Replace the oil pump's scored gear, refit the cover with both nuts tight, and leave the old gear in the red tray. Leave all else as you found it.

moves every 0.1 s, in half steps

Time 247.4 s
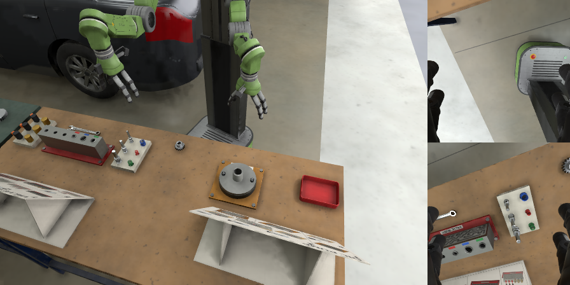C549 R404656454500600500582500443126t518426647i518574647m482574647r482426647e422621524 L526689459500600500418500557126t518574647i518426647m482426647r482574647e522647533

R500498504 L499498503
B501502501
B503507503
B505515507
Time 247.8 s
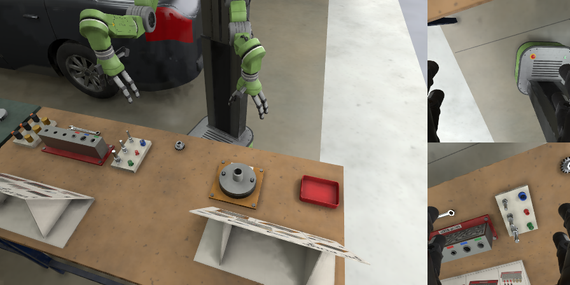C549 R405656452500600500582500443126t518426647i518574647m482574647r482426647e423621522 L528688458500600500418500557126t518574647i518426647m482426647r482574647e523647532

B508523510
B511530513
B513537516
B514543519
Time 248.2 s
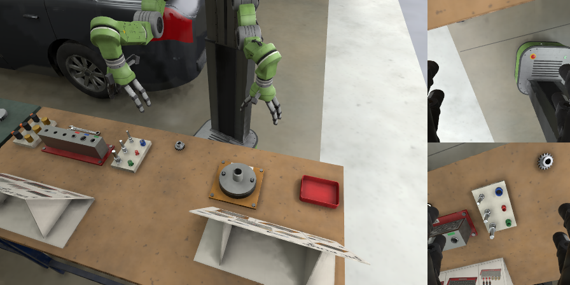C549 R419656437500600500585500447126t518426647i518574647m482574647r482426647e432621509 L541688448500600500416500554126t518574647i518426647m482426647r482574647e532647523

L504500500 B516548522
R504496505 B518552524
B519556525
B520559526
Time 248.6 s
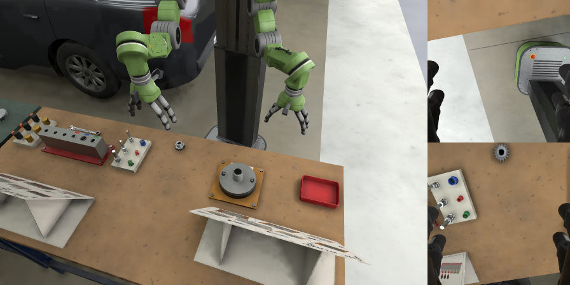C549 R444656413500600500588500453126t518426647i518574647m482574647r482426647e451621487 L565688432500600500412500547126t518574647i518426647m482426647r482574647e550647508

B521560527
B521562528
B521562528
B520560527
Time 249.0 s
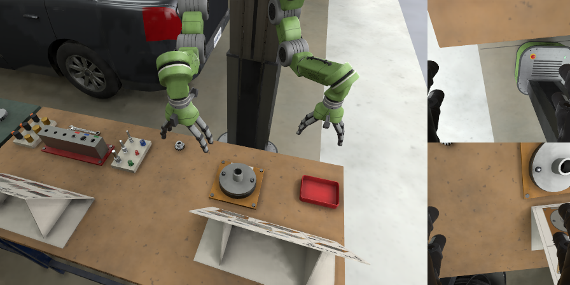C549 R475656387500600500592500460126t518426647i518574647m482574647r482426647e476621463 L595689417500600500408500540126t518574647i518426647m482426647r482574647e573647491

B520557526
B519554525
B517551523
B515546520
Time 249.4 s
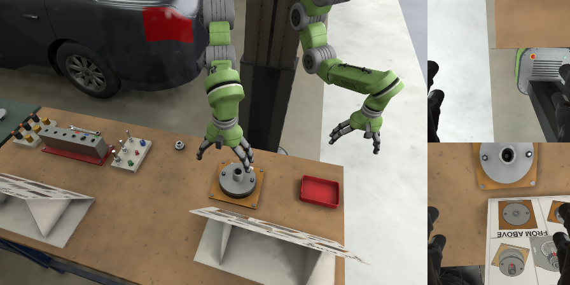C549 R503656367500600500594500467126t518426647i518574647m482574647r482426647e499621442 L621689405500600500406500534126t518574647i518426647m482426647r482574647e594647478

B514540518
B512534515
B510527512
B507520509
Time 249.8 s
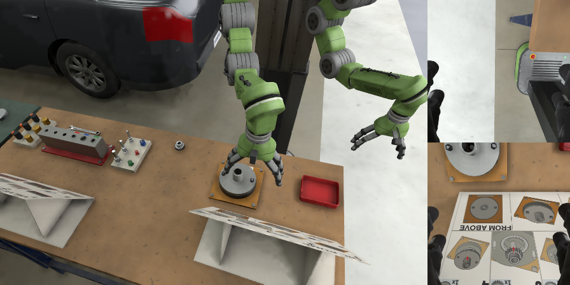C549 R521656356500600500596500471126t518426647i518574647m482574647r482426647e515621430 L637689399500600500404500530126t518574647i518426647m482426647r482574647e608647470

B504512506
hold
hold
hold
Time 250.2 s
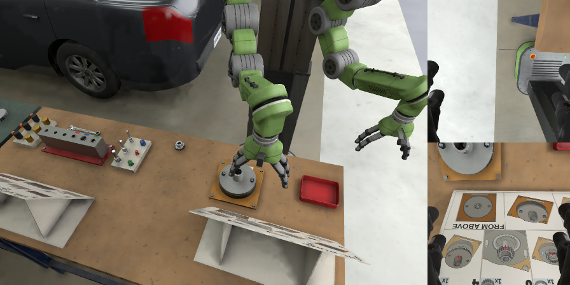C549 R523656355500600500596500471126t518426647i518574647m482574647r482426647e519621428 L639688399500600500404500529126t518574647i518426647m482426647r482574647e611647469

hold
hold
hold
hold
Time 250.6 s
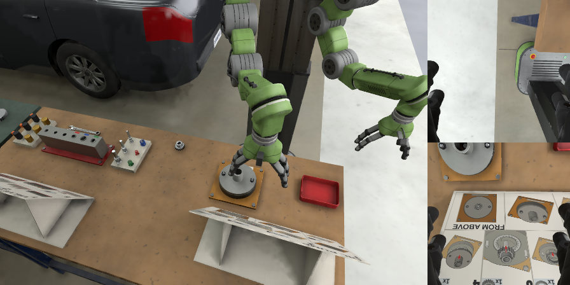C549 R524656355500600500596500471126t518426647i518574647m482574647r482426647e519621428 L639689399500600500404500529126t518574647i518426647m482426647r482574647e611647468

hold
hold
hold
hold
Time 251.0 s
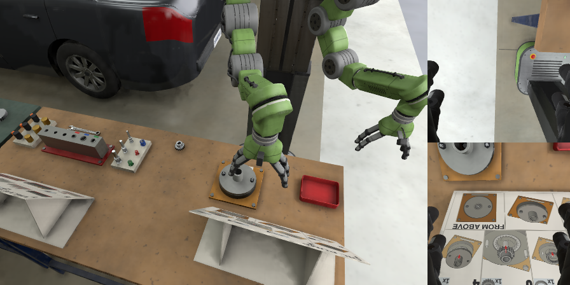C549 R524656356500600500596500471126t518426647i518574647m482574647r482426647e519621428 L639688399500600500404500529126t518574647i518426647m482426647r482574647e611647468

hold
hold
hold
hold
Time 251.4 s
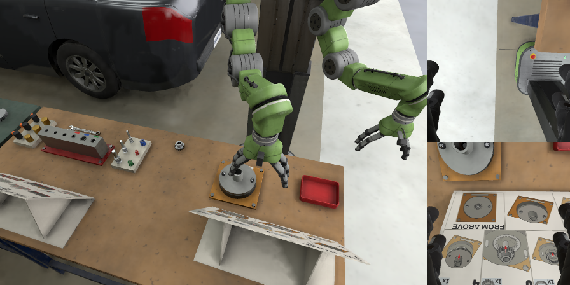C549 R524656355500600500596500471126t518426647i518574647m482574647r482426647e519621428 L639689399500600500404500529126t518574647i518426647m482426647r482574647e611647468

hold
hold
hold
Re500496500
Re500496500
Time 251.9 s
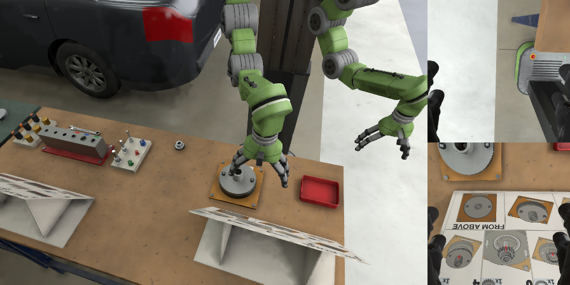C549 R524656355500600500596500471126t518426647i518574647m482574647r482426647e519621428 L639689399500600500404500529126t518574647i518426647m482426647r482574647e611647468

Re499498498
Re499480507
Re499472509
Re500466511
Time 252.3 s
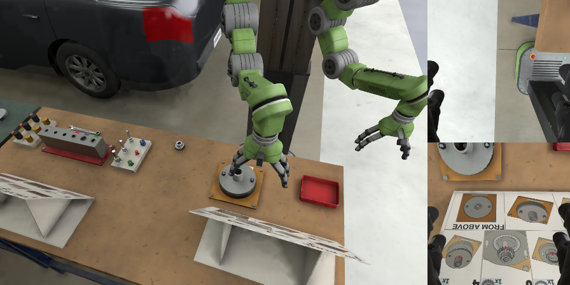C549 R524656355500600500596500471126t518426647i518574647m482574647r482426647e519621428 L639689399500600500404500529126t518574647i518426647m482426647r482574647e611647468

Re498462512
Re499456513
Re498448516
Re499442518
Rt500501500i500499500m500499500r500501500e498436520 Lt500499500i500501500m500501500r500499500
R494504511500492500500t500507500i500494500m500494500r500506500 L489498500500514500500t500493500i500507500m500507500r500493500
R487514521500478500500t500512500i500488500m500488500r500512500 L473498498500532500500t500488500i500512500m500512500r500488500
R474530537500458500500t500511500i500489500m500489500r500511500 L449498493500560500500t500489500i500511500m500511500r500489500
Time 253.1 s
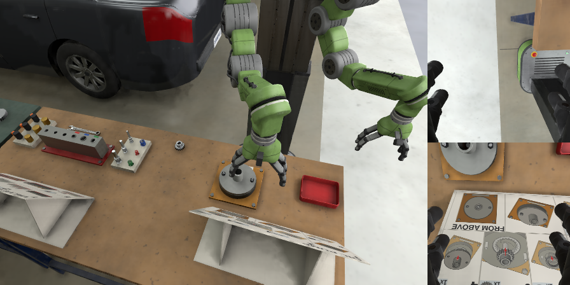C549 R523658357500600500598500478118t518433647i518567647m482567647r482433647e518623429 L636689398500600500408500539118t518567647i518433647m482433647r482567647e611647468

R463542552500438500500t500509499i500489499m500489499r500511499e481474569 L429500490500588500500t500491500i500511500m500511500r500489500
R456556566500424500500t500506500i500489500m500489500r500511500e478482583 L417500487500606500500t500494500i500511500m500511500r500489500e492500501
R449562577500414500500t500505500i500489500m500489500r500511500e475484597 L411500485498614501500t500495500i500511500m500511500r500489500e494498496
R449562586500410500500t500505500i500488500m500488500r500512500e477478607 L409498483499616503500t500495500i500511500m500511500r500489500e494498492
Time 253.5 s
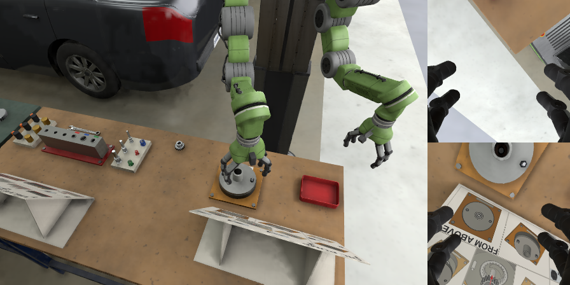C549 R514670366500600499595500530094t518443647i518553647m482553647r482447647e514636439 L620689395501600500457500590094t518557647i518447647m482447647r482553647e609647469

R448558589503410501500t500507500i500489500m500489500r500511500e478472604 L410500485501616502500t500493500i500511500m500511500r500489500e494502485
R450556588504410500500t500508500i500489500m500489500r500511500e481464601 L410500485501616502500t500492500i500511500m500511500r500489500e492500480
R450558583504410500500t500509500i500488500m500488500r500512500e484456597 L410500485501616502500t500492500i500512500m500512500r500488500e490502476
R457564569505422502500t500509500i500488500m500488500r500512500e489442589 L409498483499616503500t500492500i500512500m500512500r500488500e487500473
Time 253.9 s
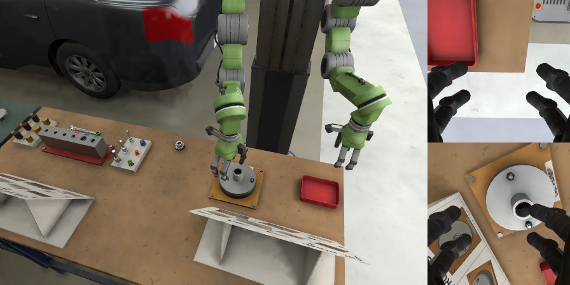C549 R503684382500600498557501582071t518452647i518540647m482540647r482460647e509651454 L601689392501600500540499592072t518548647i518460647m482460647r482540647e608647465

R469570552504442500500t500509500i500488500m500488500r500512500e494432576 L411500483499614503500t500491500i500512500m500512500r500488500e483504468
R482564531500464500500t500509500i500495500m500495500r500505500e499418561 L411500483501614502500t500491500i500505500m500505500r500495500e479504465
R491550515t500511500i500495500m500495500r500505500e502404547 L411500483500616500500t500489500i500505500m500505500r500495500e476502462
R499526507496496502500t500505500e504396535 L411500485499618503500t500488500e471506462
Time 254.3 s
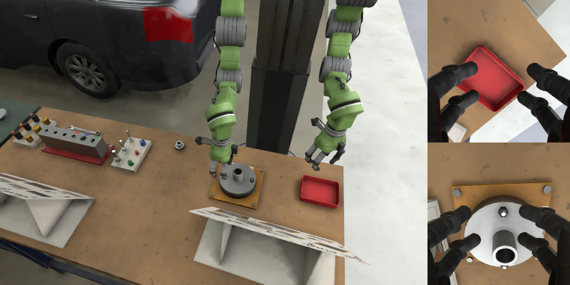C549 R498697389501600501530499595050t518464647i518530647m482530647r482470647e508655462 L582689388501600500595499531051t518537647i518469647m482469647r482531647e603648458

R502510506t500508498i500485496m500485496r500515496e505392528 L411500485499616503500t500495499i500510498m500510498r500490498e469504461
Rt500503500i500499500m500499500r500501500e504390526 L411498485499616503500t500499500i500501500m500501500r500499500e464500461
Rt500505499i500495499m500495499r500505499e504390524 L410498485501616502500t500498500e461500458
R500500504t500502501i500506502m500506502r500493502e504390524 L411500485500616500500
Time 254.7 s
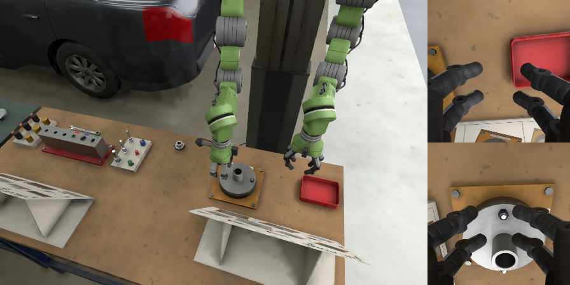C549 R499698389500600501530499595037t518471646i518524646m482524646r482476646e508656462 L563690384500600501586500449041t518531647i518473647m482473647r482527647e596648450

Re504390524 L411500485498616501500
Re504390524 L411498485499616503500
Rr500498500e504390524 L411498485499616503500
Ri500501500m500501500e504390524 L417510487499608503500
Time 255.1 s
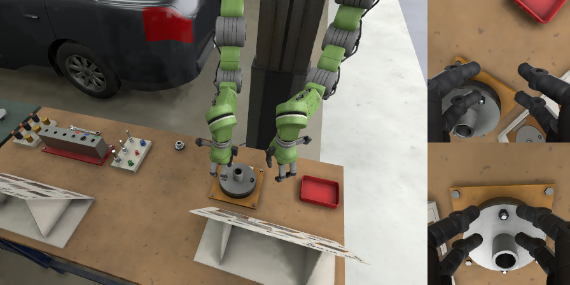C549 R498698389500600501530499595039t518472647i518527647m482527647r482472647e508656462 L544690380501600500518500402040t518528647i518472647m482472647r482528647e585648441

Re504390524 L428528488499594503500
Re504390524 L453538491499564503500
Re504388524 L481538497498530501500
Re504388524 L498526501498508501500
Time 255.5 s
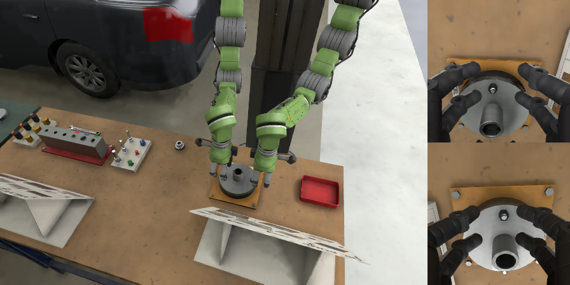C549 R498698389500600501530499595039t518472647i518528647m482528647r482472647e508656462 L533697378501600501470501405040t518528647i518472647m482472647r482528647e579648438

Re504388524
Re504388524
Re503388523
Re503388523
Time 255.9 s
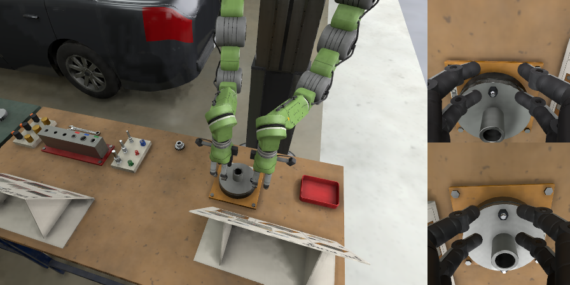C549 R498698389500600501530499595039t518472647i518528647m482528647r482472647e508656462 L533698378500600500470500405040t518528647i518472647m482472647r482528647e580649438

Re504388524
Re504390524
Re504390524
Re504390524
Re504390524 L502498504
Re504390524 L502498506
Re504390524
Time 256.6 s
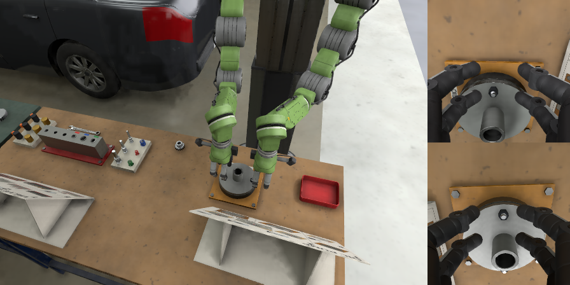C549 R498698389500600501530499595039t518472647i518528647m482528647r482472647e508656462 L533698378500600500470500405040t518528647i518472647m482472647r482528647e580649438

Re504390524 L503498503
Re504390524
Re504390524
Re504390524 L501498502
Re504390524
Re504390524
R502496504 L501494502
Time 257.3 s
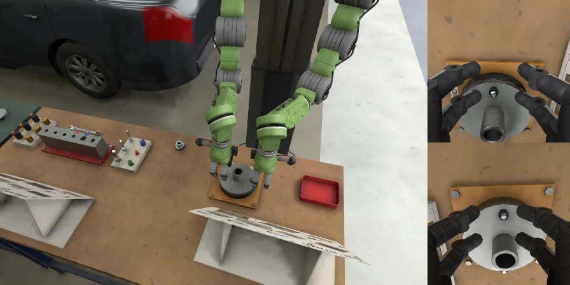C549 R498698389500600501530499595039t518472647i518528647m482528647r482472647e508656462 L533698378500600500470500405040t518528647i518472647m482472647r482528647e580649438

hold
R500498506498506501500t500504500i500495500m500495500r500504500 L499498503500506500500t500496500i500505500m500505500r500495500
R496504510500524500500t500505500i500494500m500494500r500505500 L493506505500526500500t500495500i500506500m500506500r500494500
R492512518500544500500t500505500r500505500 L485510506500546500500t500495500
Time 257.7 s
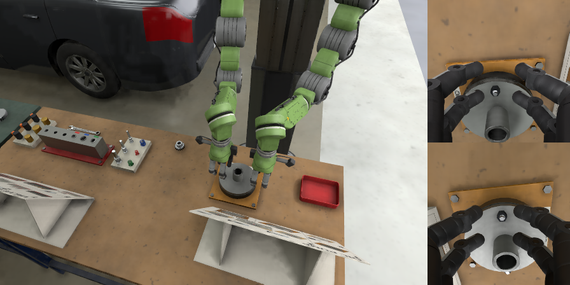C549 R498699390500600500541500591031t518476647i518523647m482523647r482475647e508657464 L532699379500600500458500409032t518524647i518476647m482476647r482524647e579649438

R490516523500562500500t500505500i500494500m500494500r500505500 L479516507500564500500t500495500i500506500m500506500r500494500
R490518523500564500500t500505500i500494500m500494500r500505500 L479518507500568500500t500495500i500506500m500506500r500494500
R494520518500542500500t500505500i500494500m500494500r500505500 L487518505499546503500t500495500i500506500m500506500r500494500
R499518509500518500500t500505500i500494500m500494500r500505500 L495516504499520503500t500495500i500506500m500506500r500494500
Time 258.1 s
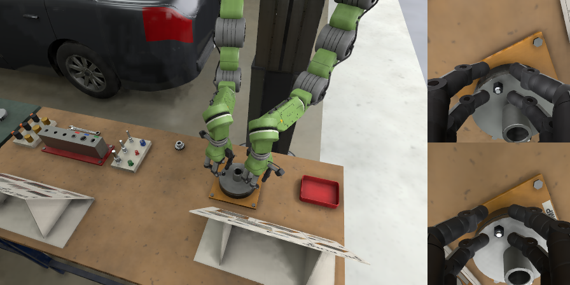C549 R496703394500600500571500571019t518482647i518517647m482517647r482481647e508659468 L528703379500600500427500432019t518518647i518483647m482483647r482517647e577649438

R502514504t500505500i500494500m500494500r500505500 L502516504t500495500i500506500m500506500r500494500
R503512501t500505500i500494500m500494500r500505500 L503512501t500495500i500506500m500506500r500494500
Rt500505500r500505500 Lt500495500i500505500m500505500r500495500
Rt500504500r500505500 L501500502t500498500i500503499m500503499r500497499
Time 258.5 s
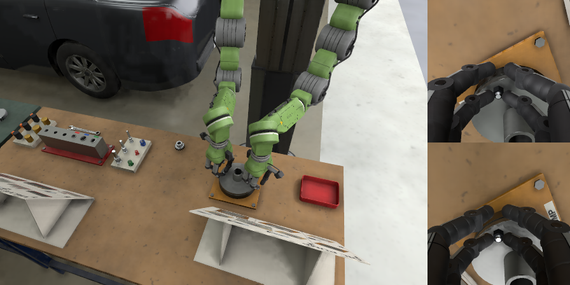C549 R496705394500600500571500570006t518488647i518511647m482512647r482486647e508659469 L528705379500600500427500432007t518512647i518489647m482488647r482512647e578650438

Rt500501499i500497498m500496498r500503499 Lt500495498i500508496m500509496r500491496
Rt500503498i500492497m500491496r500507497
Rt500501500i500499500m500497499r500504499 Lt500495498i500508497m500510496r500490496
R498498501500492500500r500505500 L503500503500492500500
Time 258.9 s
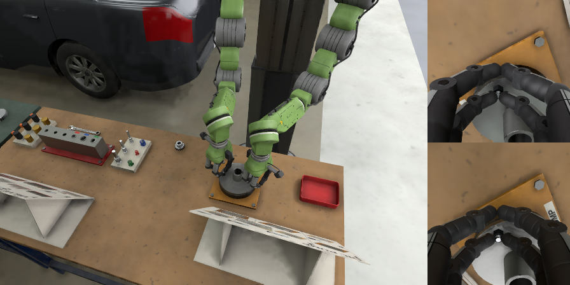C549 R496705394500600500571500571000t518491646i518507646m482511647r482487647e508659469 L528705379499600500427500432000t518508645i518495644m482491645r482508645e578650438

R497500499500468500500 L505502507499468498500t500497499r500493498
R496500495500446500500m500497499r500505499 L508502508499444498500t500499500i500500501m500504499r500496499
R495500493500434500500i500501500m500496499r500506498 L506502510500434500500t500499500
R497500493500432500500 L507502512500432500500m500504499
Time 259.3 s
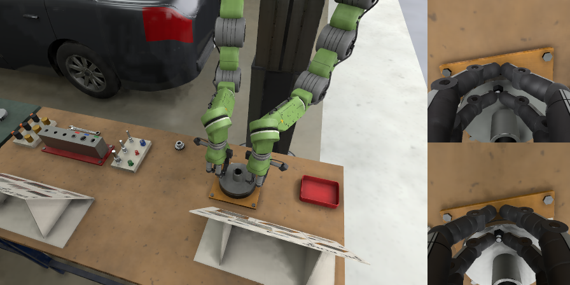C549 R495705393500600500539500592002t518490646i518509647m482511647r482488648e508659467 L529704381500600500458500409000t518509646i518494645m482491646r482508646e579650439

R499500492501432502500r500507498 L505502513500432500500t500501501i500496501m500499501r500502501
R500500494501442502500m500495499 L505502511502440499500i500496501
R501500497500466500500 L503502507502464499500
Rm500495498r500508497 Lr500502501
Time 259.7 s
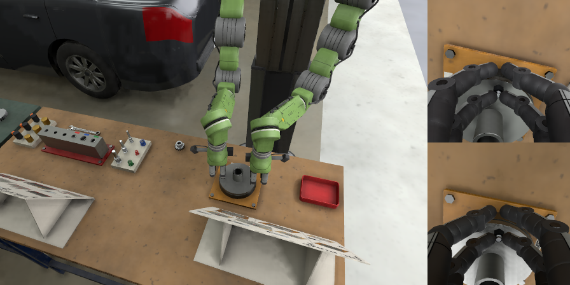C549 R495705391500600500506500600003t518490646i518509646m482511647r482488648e508658466 L530704382500600500491500400003t518510647i518491646m482491646r482509646e579651441

Rm500494498 Lm500499501
Rr500509497 Lr500502502
Rt500496500i500504500m500499498r500505497 Lt500504500i500496501m500494502r500507502
Rt500492500i500508500m500504498r500500497 Lt500508500i500492500m500488501r500511501
Rm500505498r500499497 Lm500487501r500511500
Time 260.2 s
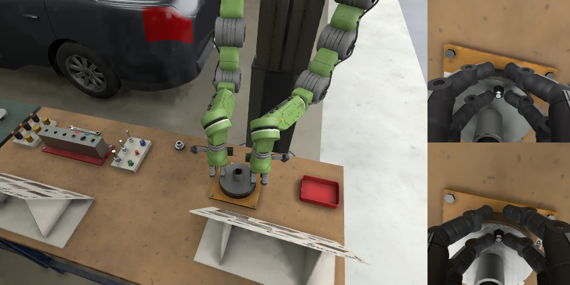C549 R495705391500600500506500600013t518485646i518514646m482512646r482487646e507658466 L530705382500600500491500400013t518515647i518486646m482484647r482516647e579651441

Rm500505499r500498498 Li500495500r500504499
Rm500504501r500498499 Lm500499499r500500499
Rr500497500 Lm500503499
Rr500497501
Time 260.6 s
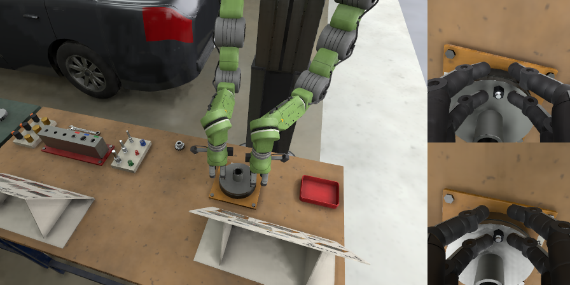C549 R495705391500600500506500600018t518483646i518517647m482517646r482485645e508658466 L530705382500600500491500400018t518518647i518483646m482481647r482519646e579651441

Rr500497502 Lm500502500r500499500
R505498502500508500500 L498498501500506500500
R514498503500532500500 L489498500500528500500
R518498501500546500500 L484498504500540500500
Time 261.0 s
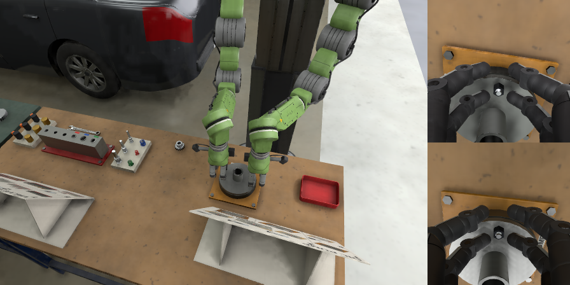C549 R497705391500600500521500598019t518483646i518517647m482517646r482482647e508658466 L528705382500600501478501402019t518518647i518483647m482482647r482518646e579650440

R509500490500532500500 L493500516498528501500
R493498483 L509498522
R474496494 L529498512500502500500
R466496512 L536498492
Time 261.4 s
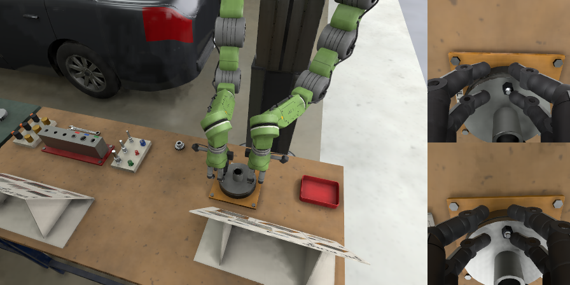C549 R494704389501600500530500596019t518483646i518517647m482521647r482482647e507657464 L530704384500600500470499405019t518518647i518483647m482482647r482521647e580652443

R481498538 L520502466
R511502547m500496500 L493504456r500496499
R533502528m500499500 L467498472r500498500
R537500496 L466498507r500499500
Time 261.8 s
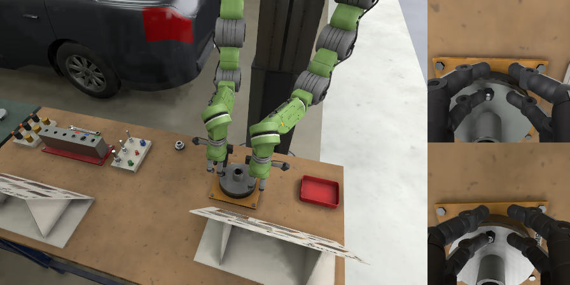C549 R496704395500600499530501595019t518483646i518517647m482517647r482479647e508660470 L528704378500600501470501405019t518518647i518483647m482478647r482517646e578649437

R521504467r500503500 L484500541m500505499
R491506456r500503500 L514504550m500504499
R468498474 L535498527
R464496508 L537496496m500501500
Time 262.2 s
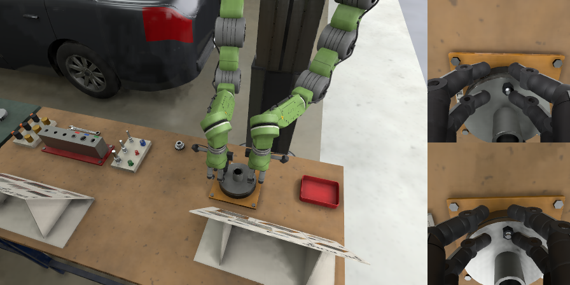C549 R494705389501600501529499596019t518483646i518517647m482523648r482483647e507657463 L531704384499600499470499405019t518518647i518483647m482483646r482521647e580652443

R482496540m500494499 L520502466
R511498547m500494499 L491504456
R535500527m500498499 L465498473
R536500494 L466498507
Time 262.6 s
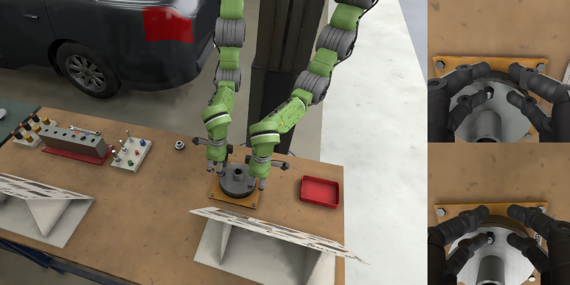C549 R496704395500600499530501595019t518483646i518517647m482517646r482479647e508660470 L528704378500600501470501405019t518518647i518483647m482479647r482517647e578648437

R520504466r500504499 L486502540
R493504456m500501500 L513504549
R470496475 L535498527
R465496510 L537496496
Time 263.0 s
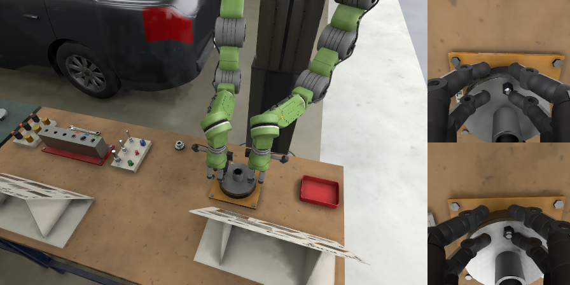C549 R494705389501600501529499596019t518483646i518517647m482523647r482483647e507657463 L531704384499600499470499405019t518518647i518483647m482483646r482520647e580651443

R482498540m500494499 L520502466
R512500549 L492504454
R535500527m500498500 L466498475
R536500494 L464498508
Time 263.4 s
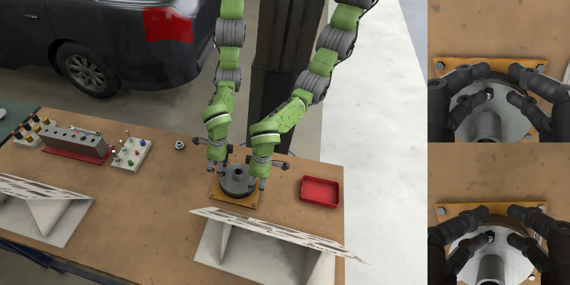C549 R496704395500600499530501595019t518483646i518517647m482517646r482480647e508660470 L528704378500600501470501405019t518518647i518483647m482479647r482517647e578648437

R520506466 L484502541
R491506456r500503500 L513502549
R469498476r500501500 L535498527
R465494510 L536498494
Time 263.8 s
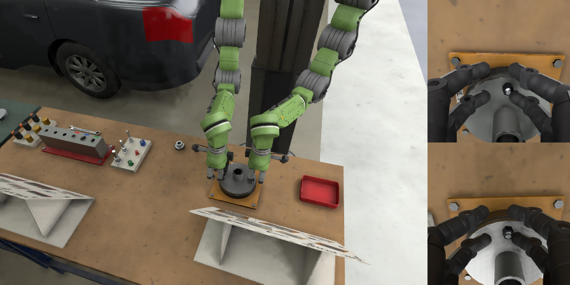C549 R494705389501600501529499596019t518483646i518517647m482523648r482483646e507657463 L531704384499600499470499405019t518518647i518483647m482483647r482521647e580651443

R482496540 L520502466
R511500547m500494499 L491502456
R533500528m500498500r500499500 L466496475
R536500494m500499500 L464498508
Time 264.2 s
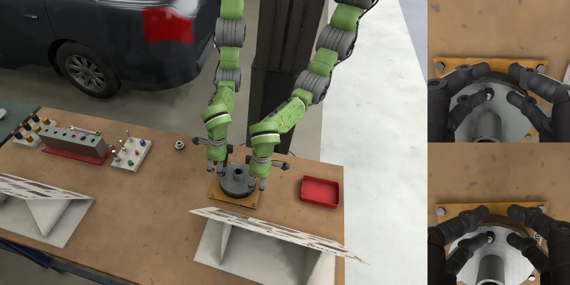C549 R496704395500600499530501595019t518483646i518517647m482517647r482479647e508660470 L528704378500600501470501405019t518518647i518483647m482478647r482517647e578648437

R520504466m500501500r500504499 L484500539
R491504456r500504500 L513502549
R469496476r500502500 L536500529m500501500
R467496509 L537498496
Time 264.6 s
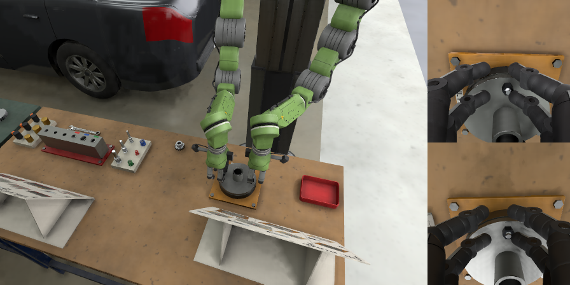C549 R494705389501600501529499596019t518483646i518517647m482523648r482483647e507657463 L530704384499600499470499404019t518518647i518483647m482483647r482521647e580651443

R482498540m500495499 L520502466
R509500548m500494499 L490504454
R533500528m500498499 L466498475
R536498494m500499500 L466498507
